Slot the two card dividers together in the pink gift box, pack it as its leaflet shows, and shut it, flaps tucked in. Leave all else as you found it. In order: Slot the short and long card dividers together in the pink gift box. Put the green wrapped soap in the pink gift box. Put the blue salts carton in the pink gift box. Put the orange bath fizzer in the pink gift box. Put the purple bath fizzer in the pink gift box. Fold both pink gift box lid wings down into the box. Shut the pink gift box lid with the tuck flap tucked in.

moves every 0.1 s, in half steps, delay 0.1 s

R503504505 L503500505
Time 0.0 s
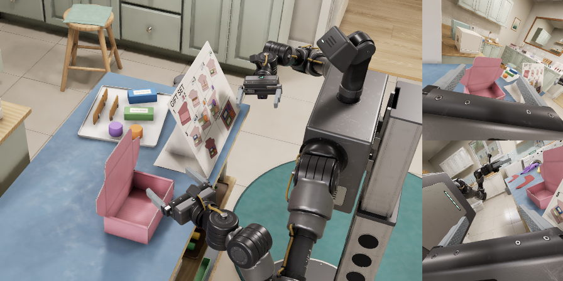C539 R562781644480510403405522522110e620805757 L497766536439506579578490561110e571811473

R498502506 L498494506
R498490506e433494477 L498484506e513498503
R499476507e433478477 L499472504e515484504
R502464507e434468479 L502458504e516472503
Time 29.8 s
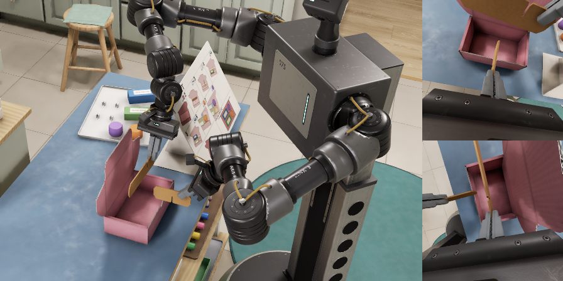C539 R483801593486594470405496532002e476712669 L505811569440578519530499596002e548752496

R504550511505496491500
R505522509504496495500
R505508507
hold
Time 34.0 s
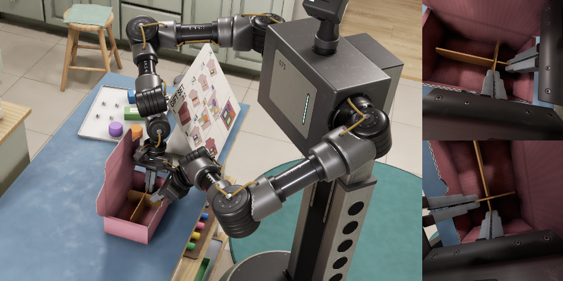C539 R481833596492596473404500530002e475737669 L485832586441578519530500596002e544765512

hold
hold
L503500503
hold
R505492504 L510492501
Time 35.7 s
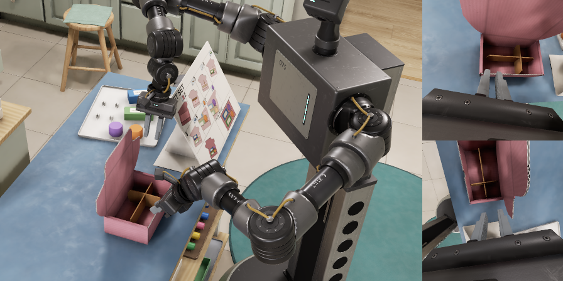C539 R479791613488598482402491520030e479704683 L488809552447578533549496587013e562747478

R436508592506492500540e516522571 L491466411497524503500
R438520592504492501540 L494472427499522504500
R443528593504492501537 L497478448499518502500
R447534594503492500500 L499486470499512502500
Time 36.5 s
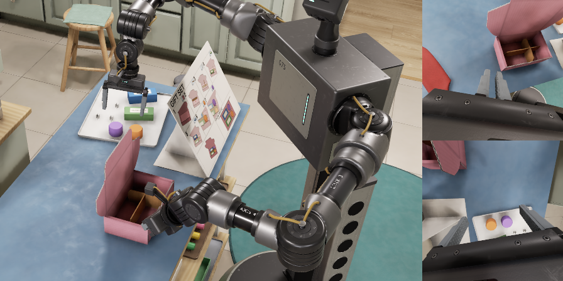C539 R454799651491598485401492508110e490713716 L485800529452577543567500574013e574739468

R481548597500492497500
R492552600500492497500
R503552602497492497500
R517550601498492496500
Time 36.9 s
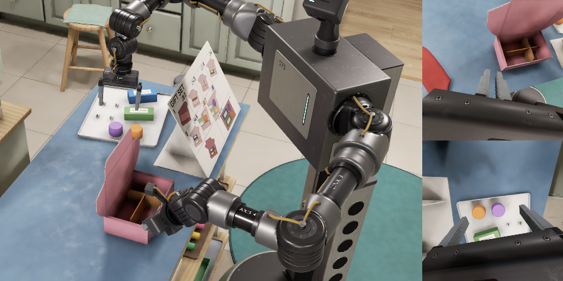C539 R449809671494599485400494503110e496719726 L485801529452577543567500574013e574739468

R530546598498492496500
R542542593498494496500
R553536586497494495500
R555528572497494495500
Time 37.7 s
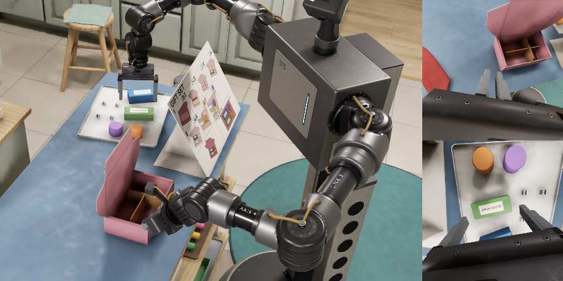C539 R463823702501598481400500494110e515729744 L485800529452577543567500574013e574739468

hold
hold
hold
hold
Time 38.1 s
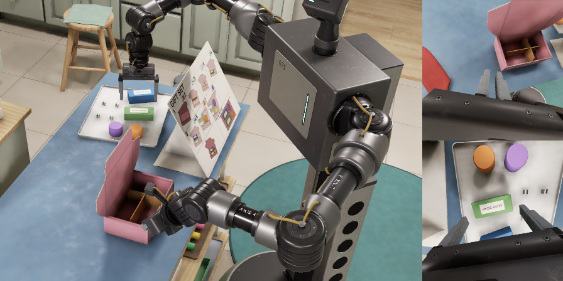C539 R463823703501598481400500494110e515729744 L485801529452577543567500574013e574739468

R504500501 L505500504
hold
R503500503
hold
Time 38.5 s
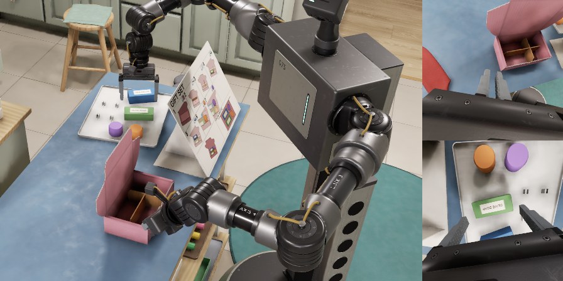C539 R463823703501598481400500494110e515729744 L485800529452577543567500574013e574739468

R503500503
R504502501
R504514498
R504530495
R504542495
R505546494
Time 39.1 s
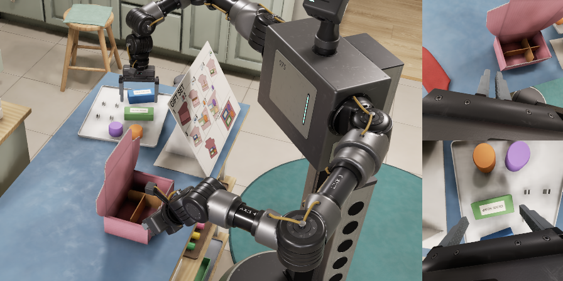C539 R463826702501598481400500494110e514729744 L485800529452577543567500574013e574739468

R504542493
R502532494
R503516497
R503506500
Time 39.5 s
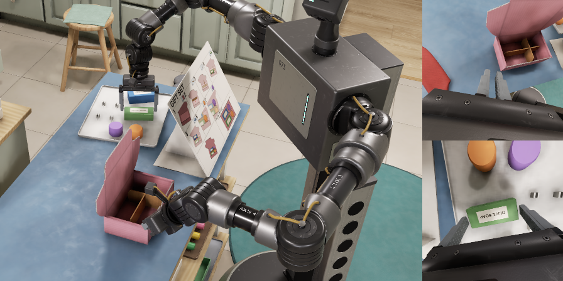C539 R463835701501598481400500494110e511731741 L485800529452577543567500574013e574739468

hold
R503500503500500500491
hold
hold
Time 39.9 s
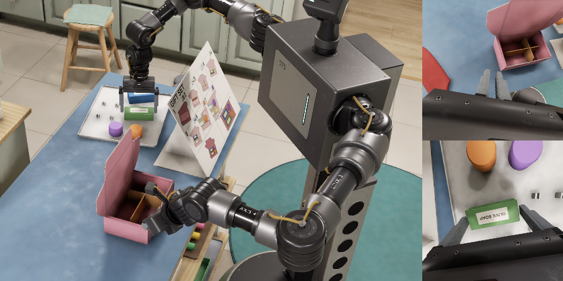C539 R463835701501598481400500494110e511731741 L485800529452577543567500574013e574739468

hold
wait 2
R504480501
R504458498
R500436484500508500500
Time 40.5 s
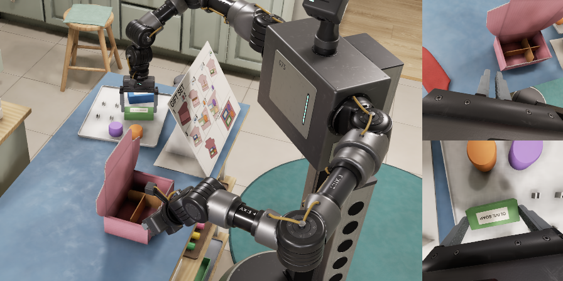C539 R463834701501598481400500494106e511731741 L485800529452577543567500574013e574739468

R497426469501518498500
R496428449503528497500
R497440435501536496500
R501448428501538496500
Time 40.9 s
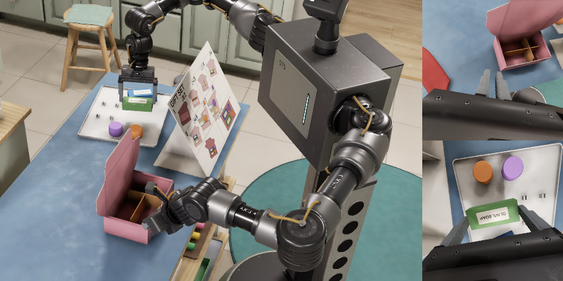C539 R463820695500598482400501506106e513728742 L485800529452577543567500574013e574739468

R504448427501538496500
R509446424501538496500
R513448422501538496500e440466441
R516450419503538497500
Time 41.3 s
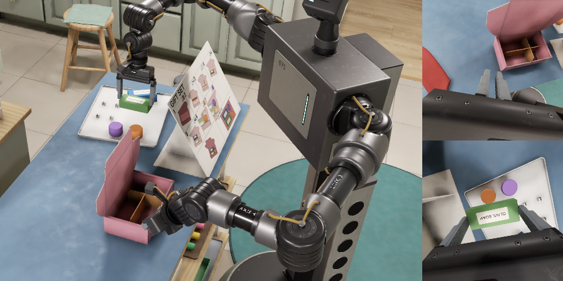C539 R463809679498599483406503533106e507724737 L485800529452577543567500574013e574739468

R517450418503538497500
R523452417503538497500
R525454414501538498500
R529456412501538498500e439448407
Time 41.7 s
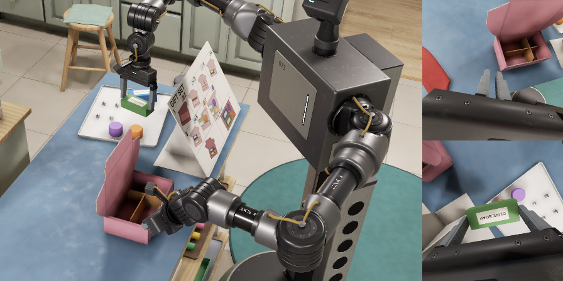C539 R466798662495599486418504558106e498717728 L485800529452577543567500574013e574739468

R531458414503538497500e443438397
R532460409503540500500e447434385
R534466406503540500500e453440379
R536470405503538500500e458450373
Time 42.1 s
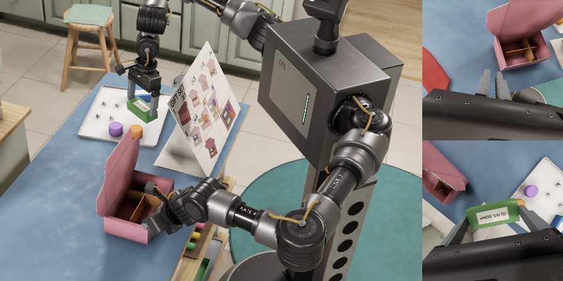C539 R472790643492599490437503578106e489705711 L485800529452577543567500574013e574739468

R536476405503538500500e464462368
R537482403503540500500e471468363 L503502503
R537488400502538501500e485462359
R536498397502538501500e493470353
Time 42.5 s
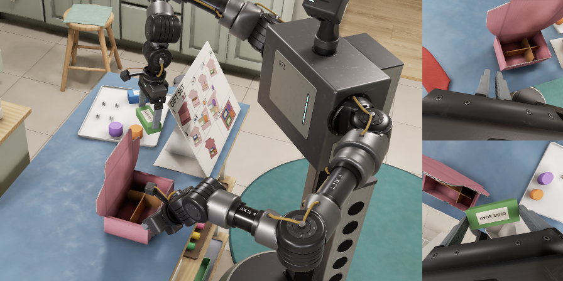C539 R478784623490599495462501592106e483695686 L485800529452577543567500574013e574739468

R532506399503538503500e496492358
R528518401500538503500e498516362
R523530401500538503500e501532368
R515544408502536504500e505544376
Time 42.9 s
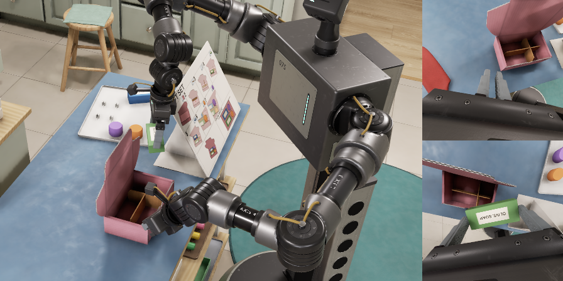C539 R485785602487599499488499599106e483690657 L485800529452577543567500574013e574739468

R508556410500534506500e508558381
R499566421499530507500e510566398
R490576429498528506500e511574410
R482580441498524506500
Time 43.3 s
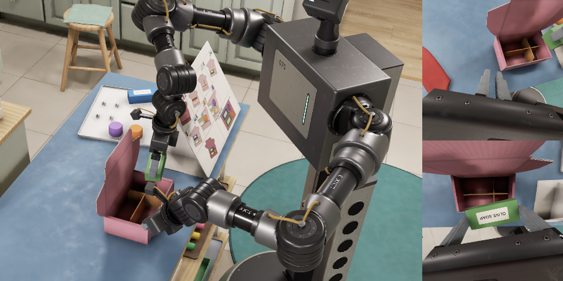C539 R486795584485599503510498599106e485699633 L485801529452577543567500574013e574739468

R477576452498520506500
R480562468499514504500
R484544482499510504500
R492522494
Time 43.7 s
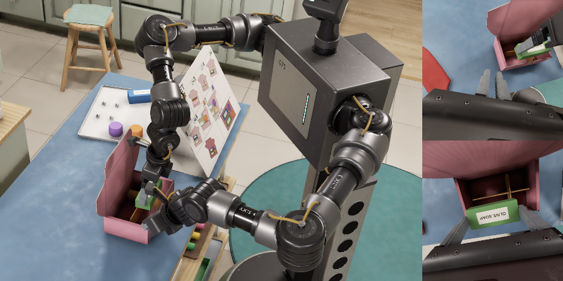C539 R482812571483598506528499596106e488712620 L485801529452577543567500574013e574739468

hold
hold
hold
R502520504
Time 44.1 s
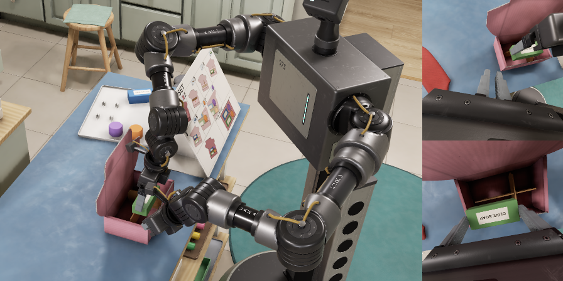C539 R480815570481598506529500596106e488715619 L485800529452577543567500574013e574739468

R503540503
R503558503
R500564503
R502562504
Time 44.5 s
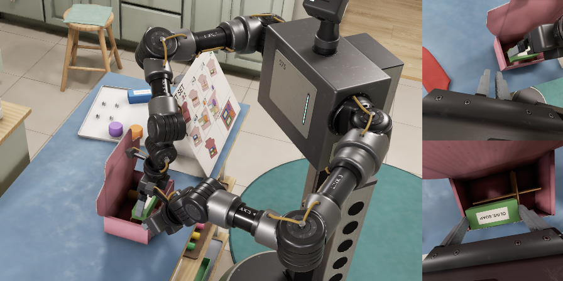C539 R480822570482598506529500596106e488720618 L485801529452577543567500574013e574739468

R503552503
R503540503
R503528503
R505514504
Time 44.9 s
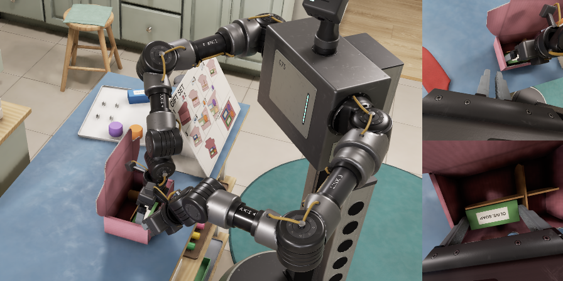C539 R480833570481598506529500596106e488729617 L485801529452577543567500574013e574739468

hold
hold
R503500503500500500510
R503500503500500500503
R503498503
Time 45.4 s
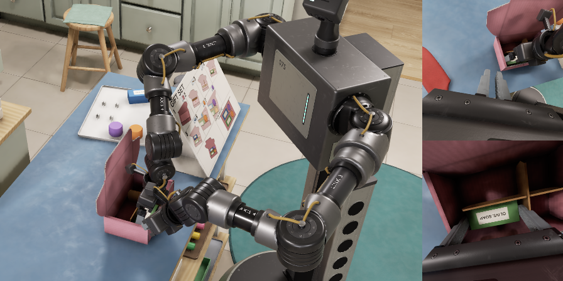C539 R480835570481598505529500596106e488730617 L485801529452577543567500574013e574739468

R505484504
R505466504e501482496
R505442504500502500500e501460498
R507424501
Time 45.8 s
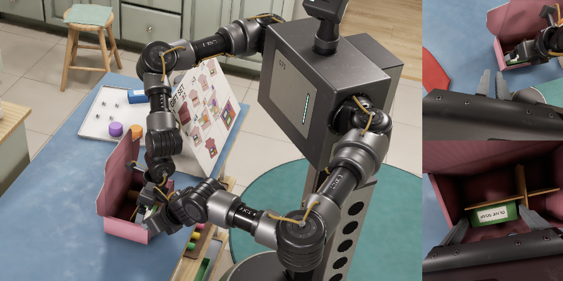C539 R480832570481598505529500596109e488727617 L485801529452577543567500574013e574739468

R514408499497504500500
R521398500496506502500
R519392505495506503500
R514392514495508503500e504426527
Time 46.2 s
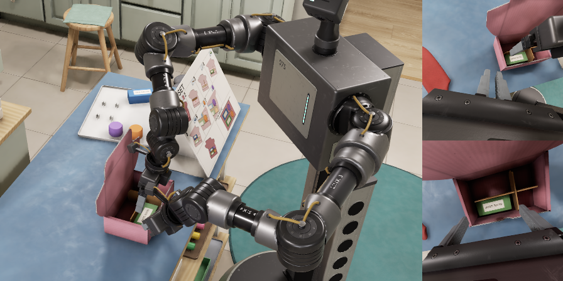C539 R482813569481598504532503595109e488713620 L485801529452577543567500574013e574739468

R507396529493510502500e507414535
R501402543496512502500e505420546
R493410562496514502500e498436561
R485422574497514500500e499440572
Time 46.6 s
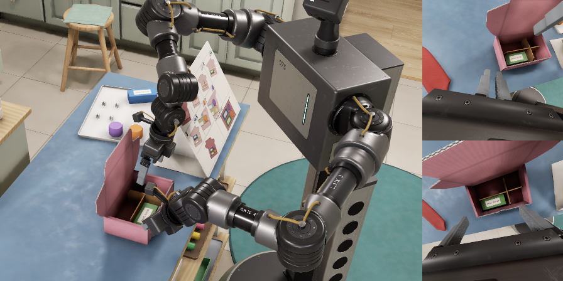C539 R482791574478598500538508592109e489694629 L485800529452577543567500574013e574739468

R476434587499516502500e501442579
R473448597499516502500e497460584
R472462605500516503500e490482586
R471476606502516501500e489496585
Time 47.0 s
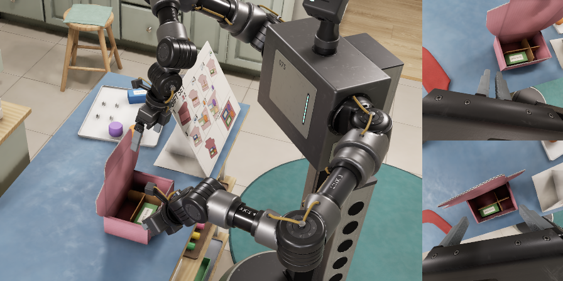C539 R477776591477597501548511587109e489681647 L485800529452577543567500574013e574739468

R468486609503518500500
R468496609503516500500
R471504609504516501500
R474510609504516501500
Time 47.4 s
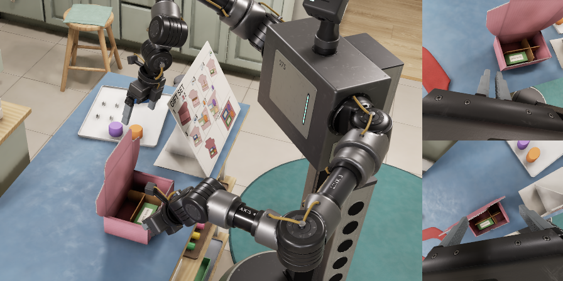C539 R470772613477597504557510581109e488679668 L485801529452577543567500574013e574739468

R474514609506518502500e496522567
R476520610506518502500e498526561
R477526608506518502500e496532557
R480530608506516502500e496538554
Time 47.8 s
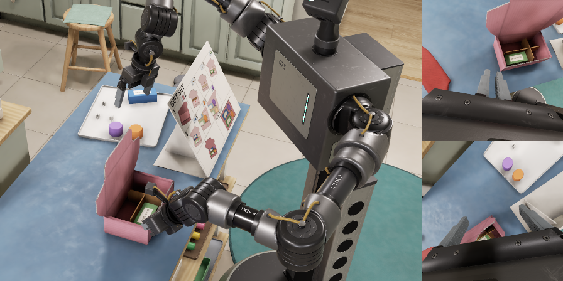C539 R464775636476597510567509574109e489682686 L485801529452577543567500574013e574739468

R482534608507516501500e497538550
R487538606507518501500
R489540606509518502500
R492544606509518502500
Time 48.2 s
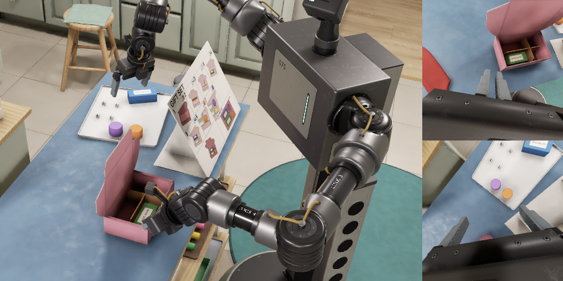C539 R459782658478596517575506566109e490689702 L485800529452577543567500574013e574739468

R495550605509518502500
R498552605510520503500
R500554602510520503500
R506558599510520503500
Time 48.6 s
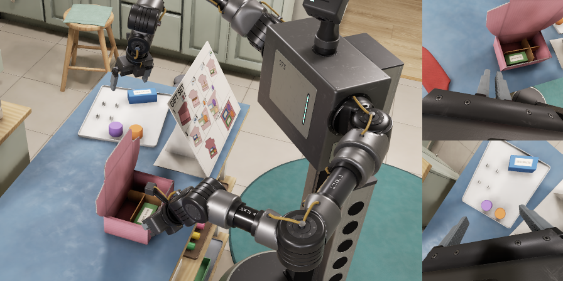C539 R457791677479595524582504557109e493699715 L485800529452577543567500574013e574739468

R511560598510520503500
R516562597512520502500
R521566593512520502500
R525568589513520503500
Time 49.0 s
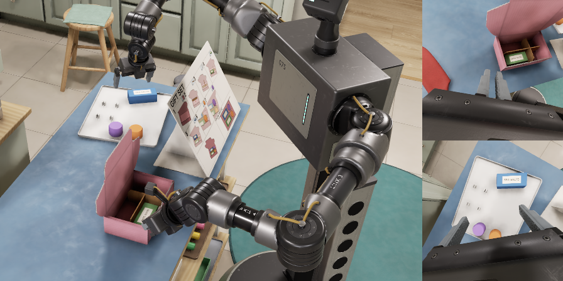C539 R458805700482592535590501543109e496709724 L485800529452577543567500574013e574739468

R529566584512520505500e493546502
R532562577512518505500e491548498
R529550558510514503500e490542494
R522534539506510502500e485532487
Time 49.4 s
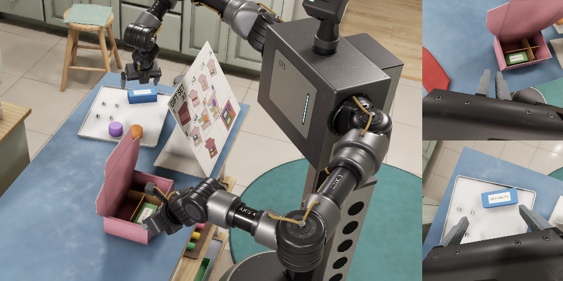C539 R463818718486588545595500530109e499720730 L485801529452577543567500574013e574739468

R513518519
R508506506502502501500
hold
hold
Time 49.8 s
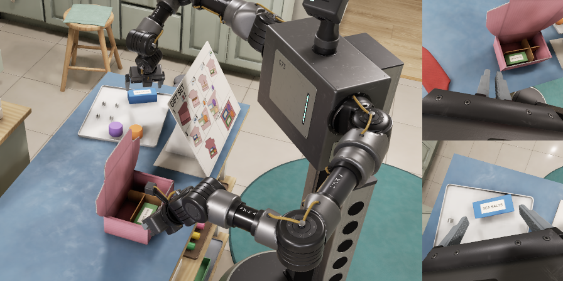C539 R465823723487587548597500525109e500724731 L485800529452577543567500574013e574739468

R501514508e481508479
R499528517e483522483
R496538523e486530486
R497540526e484530484 Le481502513
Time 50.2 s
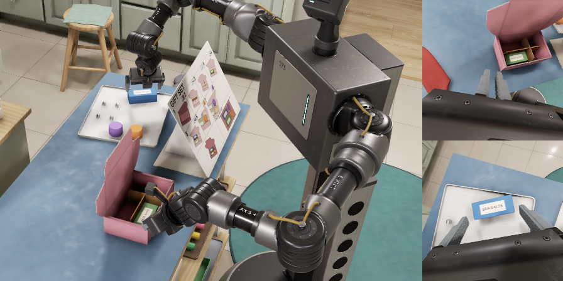C539 R465826724487587548597500525109e501726732 L485801529452577543567500574013e574739468

R498536522e484526482
R500528516e481518479
R501516508e483516480
Re481508482
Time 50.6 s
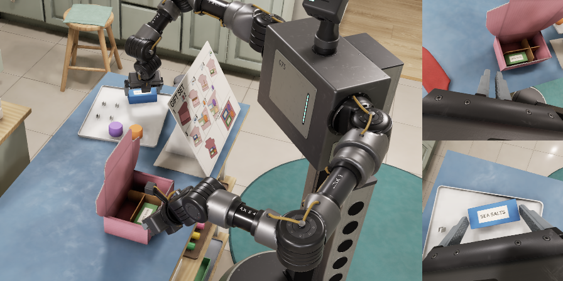C539 R464833728487586549597500525109e502731733 L485800529452577543567500574013e574739468

R503500503
R502500501500500500492
R503500503
hold
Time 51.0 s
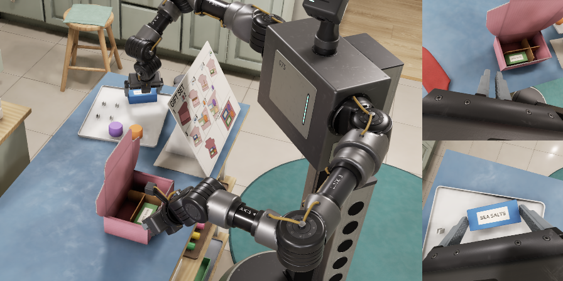C539 R464834729487587548597500525109e502732733 L485800529452577543567500574013e574739468

hold
hold
hold
R503478500
R500456497
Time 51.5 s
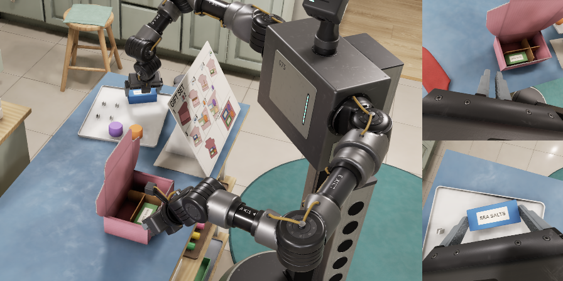C539 R464834729487587548597500525106e502732733 L485800529452577543567500574013e574739468

R489432485498498499500
R475418471497496497500
R462414449495494496500e455456451
R459422434495492493500e439440430
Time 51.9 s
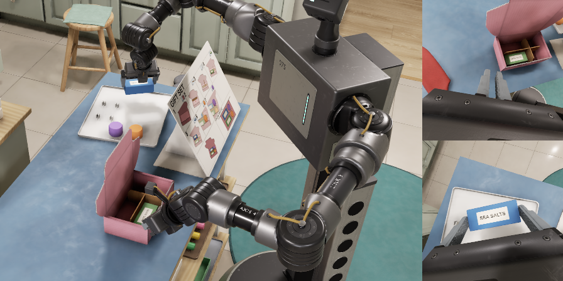C539 R460819724487588546596500527106e504728735 L485800529452577543567500574013e574739468

R459424424495490493500e435432419
R467424418495490496500e440426413
R479428417495490496500e449430415
R485426412495488496500e454430412
